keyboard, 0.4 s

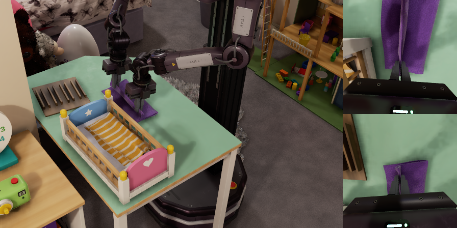R -188 1184 1529, -10 99 -6, 83 12 54, 4. L -85 1184 1380, -9 99 -6, 83 11 54, 4. Base. Camera 1964, 2 66 75, 100 -4 0

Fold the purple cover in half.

R> a1 f1 s1 x4 L> a1 f2 s1 x4
